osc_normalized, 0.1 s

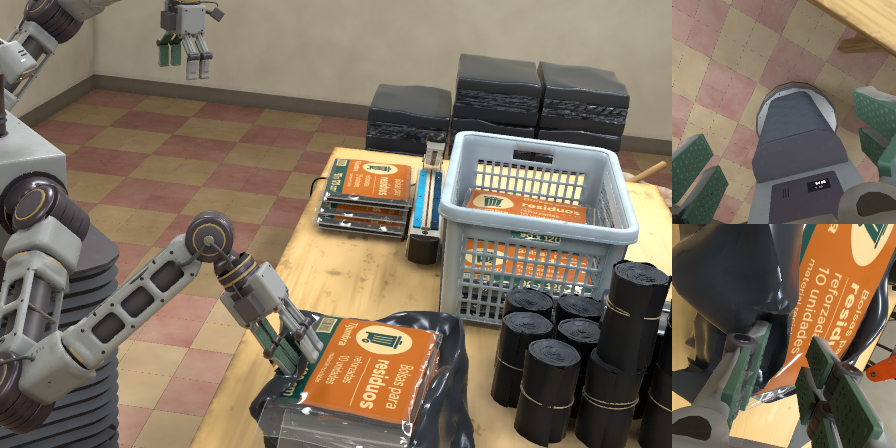R 238 -771 964, 42 -51 -75, 48 -57 66, 35. L 428 -35 1224, 0 0 -100, 0 -100 0, 112. Camera -542 -1803 1713, 58 72 -38, 80 -60 8

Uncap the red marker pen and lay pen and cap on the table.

[-0.004, 0.009, 0.039, 0.000, 0.000, 0.000, 0.38, 0.000, 0.000, 0.000, 0.000, 0.000, 0.000, -1.00]
